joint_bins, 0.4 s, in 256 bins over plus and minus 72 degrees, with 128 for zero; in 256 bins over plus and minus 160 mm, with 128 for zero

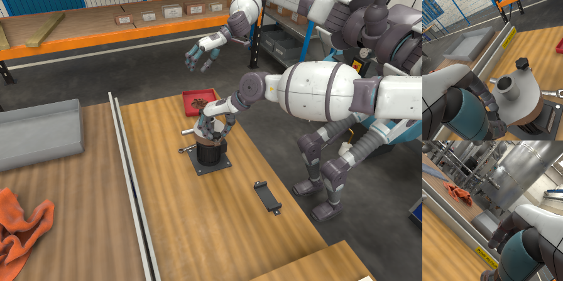R joints 141 75 -111 130 30 -52 66, 729 -300 957, 45 -7 -89, 88 21 42, 43, tips 21 26 153, 30 89 155, 6 90 155. L joints 145 41 -118 105 81 -40 34, 786 71 901, 0 0 -100, -80 60 0, 20, tips 30 -38 153, 30 -79 154, 4 -78 154. Torso joints 319. Base. Camera 1071 723 1528, -27 -68 -68, -93 36 2

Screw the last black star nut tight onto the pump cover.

128 128 128 128 128 128 128 91 128 128 128 128 128 128 128 128 128 119 123 142 134 97 86 198 78 123 134 128 128 121 128 129 120 128 128 128 128 128
